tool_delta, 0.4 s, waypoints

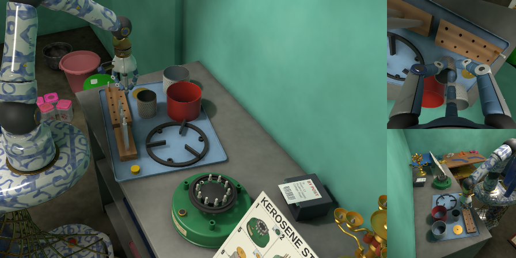R -216 905 1203, 0 100 0, -16 0 99, 17, tips 0 -17 146, 14 9 147, -14 8 147. Base. Camera 1052, 3 68 74, 100 -4 0

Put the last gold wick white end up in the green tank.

R573639532501500496501t500501500i501500500m500500500 B500500500
